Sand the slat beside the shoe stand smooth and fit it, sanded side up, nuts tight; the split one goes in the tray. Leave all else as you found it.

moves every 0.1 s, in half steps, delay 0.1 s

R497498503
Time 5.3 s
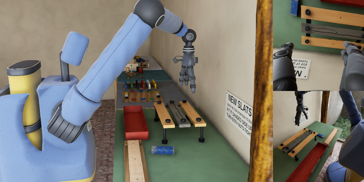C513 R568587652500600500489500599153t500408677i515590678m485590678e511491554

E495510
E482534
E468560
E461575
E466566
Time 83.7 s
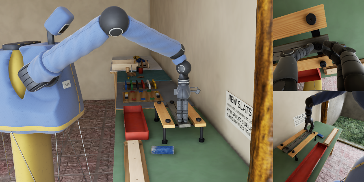C513 R558625633501600500468500405029t500473677i515524678m485525678e475499571

R500500500500592502500
R500498500500592502500e507522493
R499498504500590500500
R499494506498592500500e507520493
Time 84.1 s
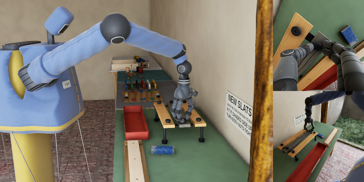C513 R559626633500600500416500445029t500473677i515524678m485525678e477505568

R498496502498592500500
R498498500500592500500
R498500500500594500500e508532489
R498498500500594502500
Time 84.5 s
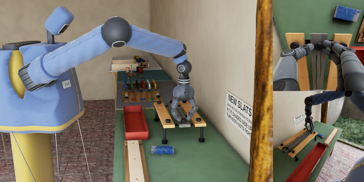C513 R559625633500600500400500508029t500473677i515524678m485525678e478509565

R498498502500592502500e506516499
R499498504500590500500e501498504
R498496502498590500500
R498494502498590500500e506512499
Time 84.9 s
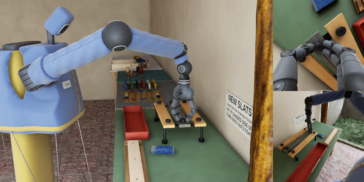C513 R559625633500600500427499568029t500473677i515524678m485525678e478512564

R498498502500592500500e502500502
R498498502500592500500e500498502
R498496502500590500500
R498498502500588500500e503514495
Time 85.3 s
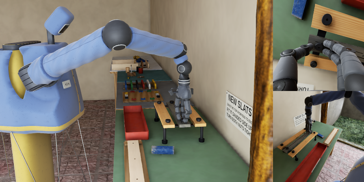C513 R558625633500600500483500599029t500473677i515524678m485525678e478511564

R498498502500588500500e500498502
R496498503500588502500
R496496503500588502500e503516493
R498498502500588500500e504510497
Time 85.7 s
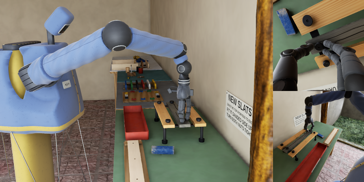C513 R558625633500600500545500589029t500473677i515524678m485525678e478513563

R498498502500590500500e502506498
R496500503500590500500e500496502
R496500503500590500500t500505500i500496500m500496500e500500502
R497498505500590500500
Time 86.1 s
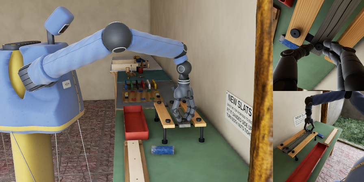C513 R558626633500600501590500544029t500473677i515524678m485525678e478513563

R496500503500572500500t500505500i500496500
R498498500500538500500t500505500i500496500m500496500
R498498502t500500499i500496500m500496500
Ri500501500m500496500
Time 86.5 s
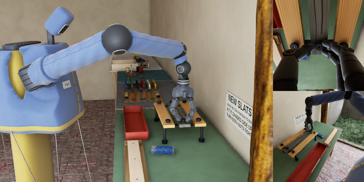C513 R558626633500600501600500497021t500478677i515521678m485521678e478516561

Rt500499499m500496500
R498498502500480500500t500505499i500497499m500499500e498470516
R498498502500444500500t500510497i500493498m500496498e493450525
R498494502500416500500t500513496i500490497m500494497
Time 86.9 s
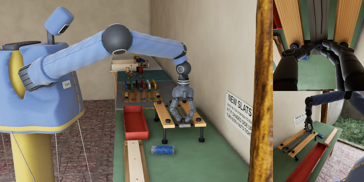C513 R558626633500600501600500501020t500477676i515521678m485518678e478513563

R500496502500408500500t500513496m500493497e497472519
R500496500500408500500t500513496i500490497m500491497e497484510
R500496502500408498500t500514495i500489497m500491497
R500496502500408498500
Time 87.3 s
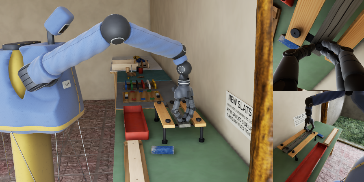C513 R558626632500600500581500559016t500480676i515519678m485517677e477505567

R501496504500408500500i500489496
R501496504500408500500e499474522
R501496504500408500500
R499496504500406498500
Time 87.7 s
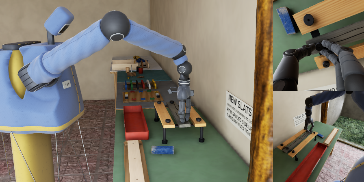C513 R559626632499600500527500596016t500480676i515519678m485517677e476501570

R499496504500406498500e497474525
R499496504500406500500
R499496504500406500500e498472531
R499496504500406500500
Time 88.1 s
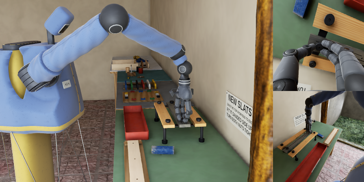C513 R559626633499600500461500592016t500480676i515519678m485517677e475495575

R499496504500406498500e496472531
R499498504500408498500
R497496505500408500500e497474533
R497498505500406500500
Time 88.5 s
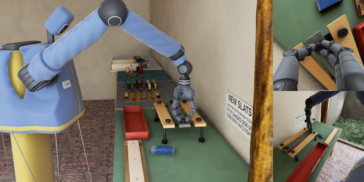C513 R559626633500600499412500548016t500480676i515519678m485517677e474488581

R497498505500406500500e495474535
R497498505500406500500
R496498503502406500500e495474537
R496498503502406500500
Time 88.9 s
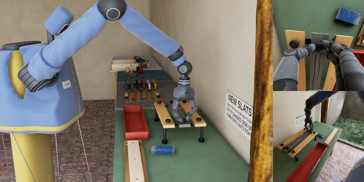C513 R559626633500600499401499483016t500480676i515519678m485517677e472482589

R496498503500408498500
R496498503500406498500e499490522
R496498503500406500500e503500506
R496498501500408500500e503506495
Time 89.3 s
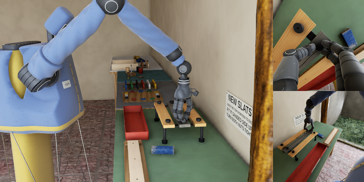C513 R559626634500600499434500425016t500480676i515519678m485517677e471476596

R496498501500408500500e503506495
R496498501500406500500e503506495
R496498501500406500500e503506495
R496498501500406500500t500507497i500494498m500495498e503506495
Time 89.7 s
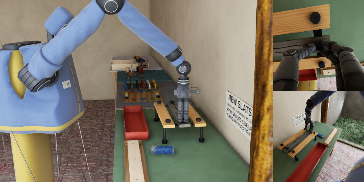C513 R558626634500600500495500400016t500480676i515519678m485517677e470476595

R498498500502406500500t500501500i500499500m500499500e503506495
R498498502500424500500t500499500i500501500m500501500e505508493
R498498502500458500500t500498500i500503500m500503500
Rt500497500i500504500m500504500e508516487
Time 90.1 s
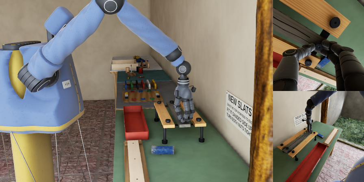C513 R558625633500600500555500416018t500478677i515520678m485517678e470476594

Rt500496500m500504500
Rm500504500
Rm500503500
Ri500501500m500503500
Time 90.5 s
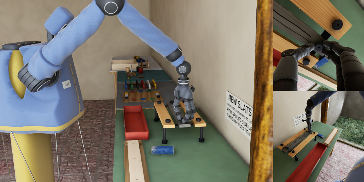C513 R558626633500600500560500420026t500475677i515524678m485522678e470477593

R498496502500518500500e509522477
R502494502500552500500e518560431
R504494499500580500500e528598397
R502496498500592500500e531608403
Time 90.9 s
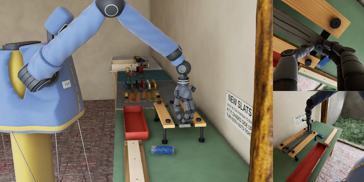C513 R558625634500600500546500411028t500474677i515524678m485524678e471482587

R500498500498594500500
R499496504498594500500
R497494507498594500500
R498496502500594502500
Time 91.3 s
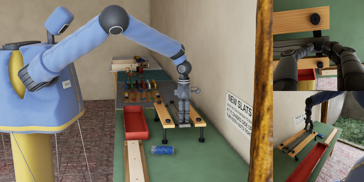C513 R559625633501600500481500402029t500474677i515524678m485524678e475497572

R500500502500592502500
R500500500500590500500
R498498502498590500500e507520495
R498496502500590500500
